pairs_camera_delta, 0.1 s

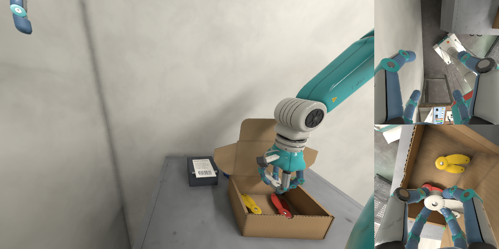R 265 173 367, 5 93 37, 39 -36 85, 29, tips 0 -25 123, 22 0 122, 0 18 123, -21 0 123. L -271 -130 142, 5 95 29, 70 -24 67, 89, tips 0 51 123, 51 0 123, 0 -51 123, -51 0 123. Base. Head -40 17. Camera 1300, 0 -95 -30

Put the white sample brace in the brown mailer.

R: position x=+0 y=+4 z=+1 grip=-15 thumb thumb_x=+0 thumb_y=+8 thumb_z=-3 index index_x=-8 index_y=+0 index_z=-3 middle middle_x=+0 middle_y=-11 middle_z=-5 ring ring_x=+9 ring_y=+0 ring_z=-4 | L: position x=+0 y=+0 z=+0 grip=+1 thumb thumb_x=+0 thumb_y=+0 thumb_z=+0 index index_x=+0 index_y=+0 index_z=+0 middle middle_x=+0 middle_y=+0 middle_z=+0 ring ring_x=+0 ring_y=+0 ring_z=+0 | base forward=+0 left=+0 turn_left=+0.0
